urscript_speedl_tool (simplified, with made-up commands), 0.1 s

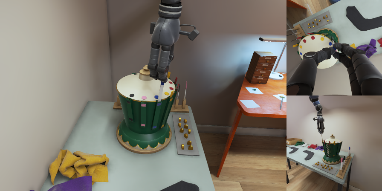R 65 257 553, -3 100 7, -45 5 -89, 0, tips 0 -7 175, 15 8 177, -15 5 177. Base. Camera 619, 1 52 85, 100 -3 0

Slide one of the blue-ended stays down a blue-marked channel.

speedl(in_tool([-0.010, -0.010, 0.172, 0.00, 0.00, 0.00]), a=5)
rq_move(255)
set_thumb([0.000, 0.000, 0.000])
set_index([0.000, 0.000, 0.000])
set_middle([0.000, 0.000, 0.000])
set_base([0.000, 0.000, 0.00])
